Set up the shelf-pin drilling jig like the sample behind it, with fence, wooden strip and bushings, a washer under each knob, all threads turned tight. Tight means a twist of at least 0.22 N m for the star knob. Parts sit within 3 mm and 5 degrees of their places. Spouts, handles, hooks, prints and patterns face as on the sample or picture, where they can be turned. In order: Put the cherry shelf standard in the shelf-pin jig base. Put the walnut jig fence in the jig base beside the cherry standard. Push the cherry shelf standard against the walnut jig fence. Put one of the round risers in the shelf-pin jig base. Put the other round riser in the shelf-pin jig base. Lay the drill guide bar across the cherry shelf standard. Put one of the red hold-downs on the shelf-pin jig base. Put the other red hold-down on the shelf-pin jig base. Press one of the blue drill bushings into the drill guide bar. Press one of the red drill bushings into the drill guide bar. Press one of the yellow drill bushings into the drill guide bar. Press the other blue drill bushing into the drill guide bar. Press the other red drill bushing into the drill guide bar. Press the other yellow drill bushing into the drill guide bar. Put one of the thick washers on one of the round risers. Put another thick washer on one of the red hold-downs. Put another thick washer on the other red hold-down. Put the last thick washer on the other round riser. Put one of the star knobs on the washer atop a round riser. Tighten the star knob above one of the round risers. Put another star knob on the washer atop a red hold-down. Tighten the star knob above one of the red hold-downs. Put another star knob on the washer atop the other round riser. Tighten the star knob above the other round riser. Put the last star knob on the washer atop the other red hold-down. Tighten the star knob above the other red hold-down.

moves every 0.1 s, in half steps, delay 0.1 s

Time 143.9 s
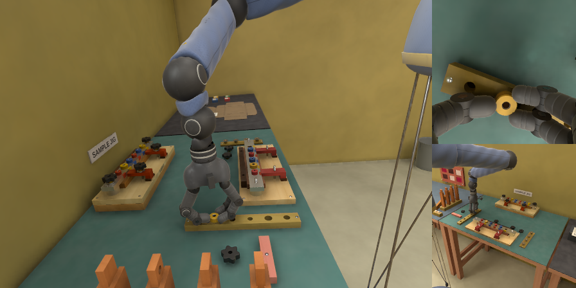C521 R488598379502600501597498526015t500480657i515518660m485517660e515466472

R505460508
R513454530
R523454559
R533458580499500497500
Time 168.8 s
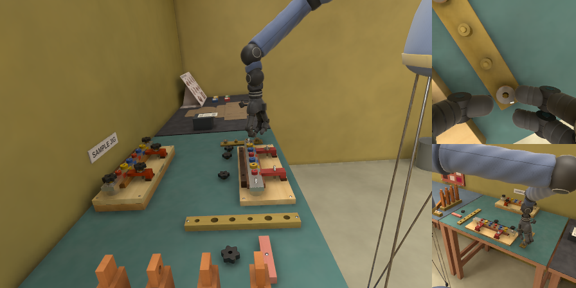C521 R538596520499600500562500578022t500477658i515521660m485521660e616449569

R501518498t500505500i500496500m500496500
R501508496i500495500
R501502496t500505500m500495500
Rt500504500i500495500m500495500
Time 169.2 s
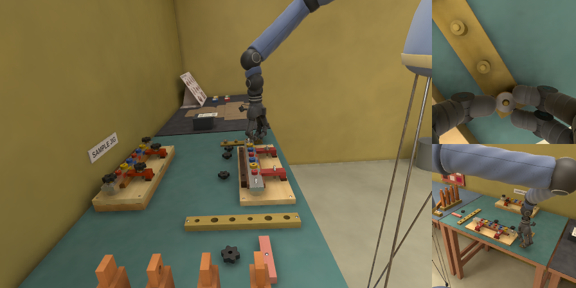C521 R538600520499600501562500578015t500481658i515518660m485518660e614451568

Rt500498500i500495500m500495500
Ri500495500m500501500
Ri500495500
Ri500495500
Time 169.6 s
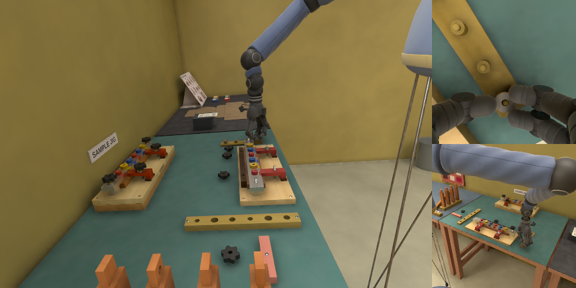C521 R538600520499600501562500578013t500480658i515514660m485516660e614451568

Ri500495500m500501500
Ri500494500
Rt500501500i500499499
Rt500503499i500498498m500498499
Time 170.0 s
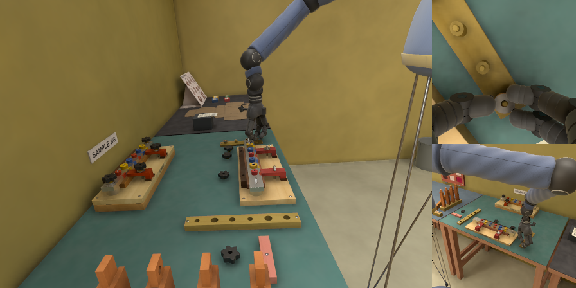C521 R538600521499600501562500578013t500479658i515512661m485517660e614451568

Rt500505499i500496498m500497499
Rt500504499i500497498
hold
hold
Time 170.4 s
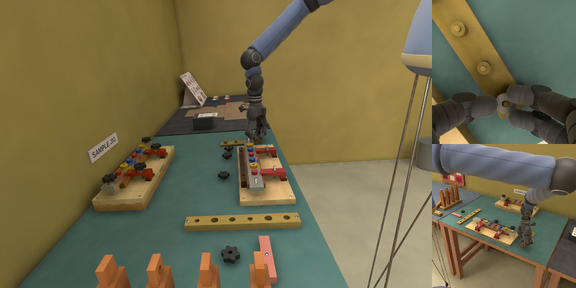C521 R538600520499600501562500578011t500481658i515512660m485516660e614451568

R503488497
R504474495503500499500e501486503
R504462484
R500458470
